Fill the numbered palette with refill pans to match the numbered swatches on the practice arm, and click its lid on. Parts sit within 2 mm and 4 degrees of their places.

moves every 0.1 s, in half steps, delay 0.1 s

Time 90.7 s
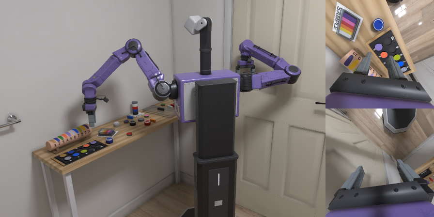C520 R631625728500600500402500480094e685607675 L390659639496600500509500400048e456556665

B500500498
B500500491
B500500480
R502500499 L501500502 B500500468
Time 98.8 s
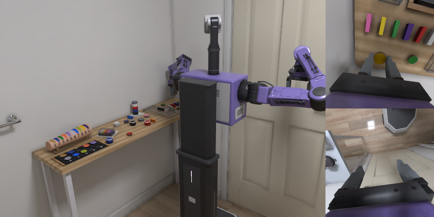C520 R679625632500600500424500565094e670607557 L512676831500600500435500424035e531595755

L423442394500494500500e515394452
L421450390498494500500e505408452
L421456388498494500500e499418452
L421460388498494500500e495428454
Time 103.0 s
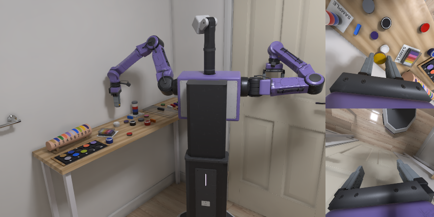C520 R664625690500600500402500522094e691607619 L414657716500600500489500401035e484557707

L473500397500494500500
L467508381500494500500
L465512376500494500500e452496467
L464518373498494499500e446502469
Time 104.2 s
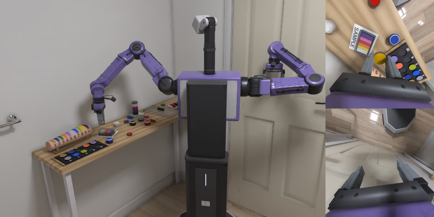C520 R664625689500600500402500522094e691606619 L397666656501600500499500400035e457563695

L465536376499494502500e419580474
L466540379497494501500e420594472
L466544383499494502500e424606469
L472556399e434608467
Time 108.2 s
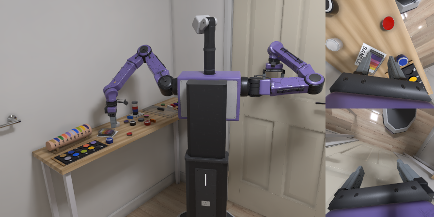C520 R664625689500600500402500522094e691607619 L417675676500600500506500400048e473571715

L571488627e617482529
L571488627e616486522
L571488627e613490511
L569488628e608494507
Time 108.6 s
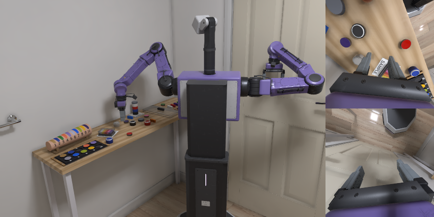C520 R664625689500600500402500522094e691607619 L427673695500600500506500400048e488569719

L569490628e600498500
L571488628e594500495
L571488628e587502491
L571488628e579506490
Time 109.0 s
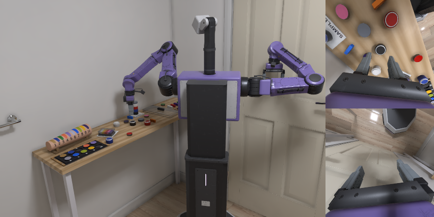C520 R664625689500600500402500522094e691607619 L439671716500600499506499400048e506568720

L571488628e567508491
L571488628e557512493
L571488628e547514494
L570492630e538518499
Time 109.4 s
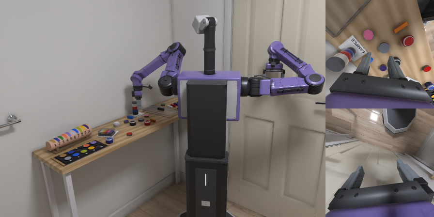C520 R664625689500600500402500522094e691607619 L450669737500600499506499400048e518570719

L571498628e530522503
L569508628e521530512
L569518628
L569524628
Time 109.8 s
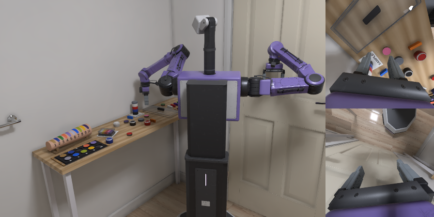C520 R664625689500600500402500522094e691607619 L462669758500600499506499400048e524574719

L569528628
L568528625e495552529
L568528625e489560532
L570528626e483566534
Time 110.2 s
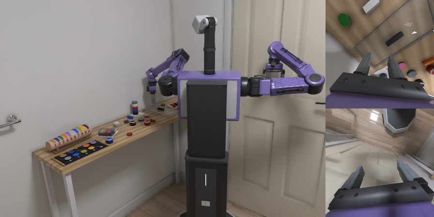C520 R664625689500600500402500522094e691606619 L473674780500600499506499400048e524581723

L568526625
L562526618
L555524605
L542524578
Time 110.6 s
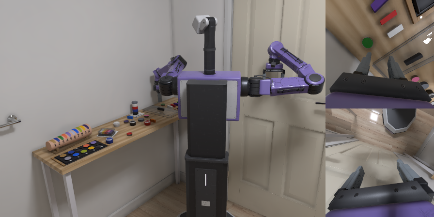C520 R664625689500600500402500522094e691606619 L485679800500600499506499400048e520592729

L527520554
L513514529
hold
hold
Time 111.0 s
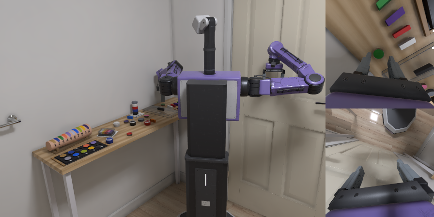C520 R664625689500600500402500522094e691606619 L489682809500600499506499400048e514601733

hold
hold
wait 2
L497518501
L496536503
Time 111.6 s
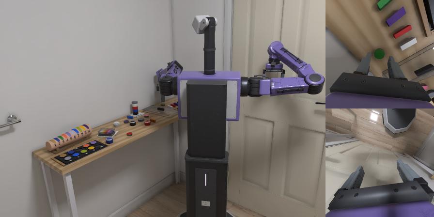C520 R664625689500600500402500522094e691606619 L489682809500600500506500400048e514602733

L495548502
L496544503
L497528501
hold
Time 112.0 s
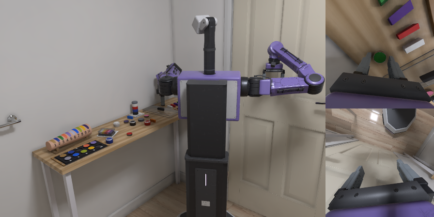C520 R664625690500600500402500522094e691606619 L489689809500600500506500400048e512606734

hold
L500500500500502500482
hold
hold
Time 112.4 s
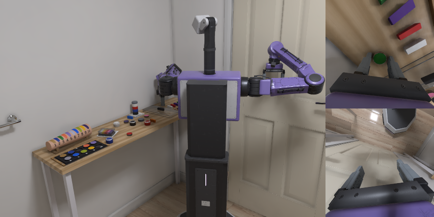C520 R664625689500600500402500522094e691606619 L489690809500600500506500400035e512607734

hold
hold
L500500500500500500494
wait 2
L500482500
L499462497e513478495
L492434485
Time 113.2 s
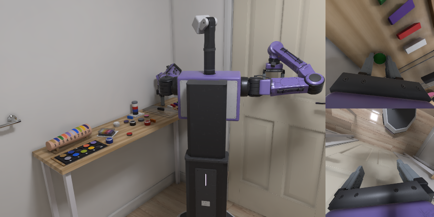C520 R664625689500600500402500522094e691606619 L489689809500600500506500400035e512607734

L482418469499500502500
L464424438
L444438410
L431452390e538418463
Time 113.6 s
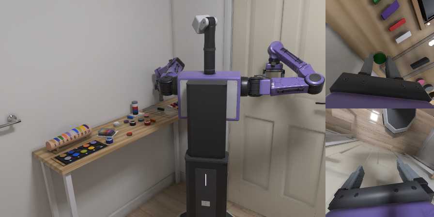C520 R664625689500600500402500522094e691606619 L485677803500600500506500400035e517596731

L426456383e531428464
L427458381e522436464
L425458381e512440466
L427460381e505444467
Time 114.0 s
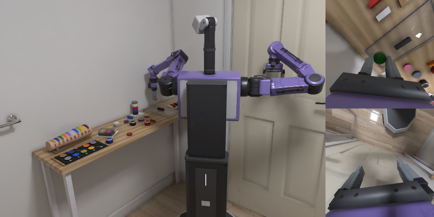C520 R664625689500600500402500522094e691606619 L473669784500600500506501400035e522583725

L425460381e499448470
L425462381e494452472
L425464381e488456474
L425472381e483462480
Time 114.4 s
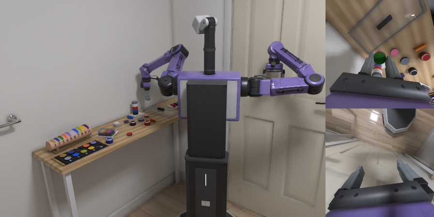C520 R664625689500600500402500522094e691607619 L459661762500600500506501400035e522572718

L424484378e475470488
L422496377e465476494
L422504377e456480498
L422508377e448484501
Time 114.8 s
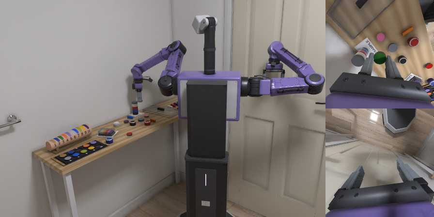C520 R664625689500600500402500522094e691606619 L448659744500600500506500400035e519567717

L422508377e441486502
L422508377e434488503
L422508377e426490501
L422508377e418492500
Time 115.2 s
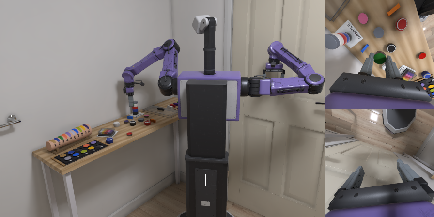C520 R664625689500600500402500522094e691606619 L435661723500600500506500400035e509565717

L422508377e411496496
L422508377499498502500e406500492
L422508377e402502487
L422508377e398506481
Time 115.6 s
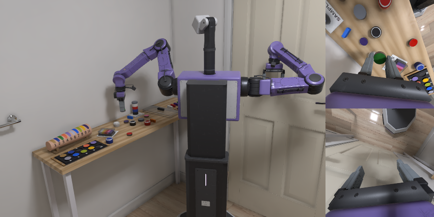C520 R664625689500600500402500522094e691606619 L422662703500600500506500400035e495563716

L422508377e393510476
L421508376e392514469
L421508376e393518463
L421508376
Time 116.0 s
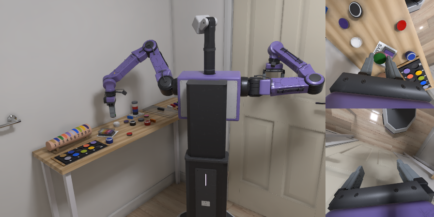C520 R664625689500600500402500522094e691606619 L408664679500600501506501400035e472565710

L421508376
L422508377
L422510377e403540439
L422514377
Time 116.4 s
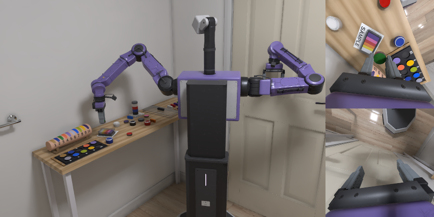C520 R664625689500600500402500522094e691606619 L397665661500600501506501400035e459567703

L422518377
L421522379e413572433
L420524378e416598441
L420526378e419624442
